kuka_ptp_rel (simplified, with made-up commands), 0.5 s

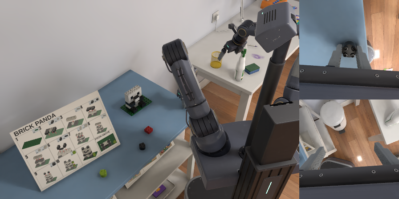R joints -11 21 16 96 -32 53 20, 509 -82 219, 37 13 -92, 33 -95 -1, 110. L joints -1 27 5 123 -38 38 57, 371 184 20, 0 0 -100, 34 -94 0, 30. Torso joints 414. Base. Camera -792 570 1193, 72 -11 -68, -18 -98 -3

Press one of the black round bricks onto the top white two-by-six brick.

L: PTP_REL {A1 3.06, A2 -9.68, A3 2.30, A4 -2.06, A5 7.05, A6 9.64, A7 -7.84}
L: GRIP(0.3)
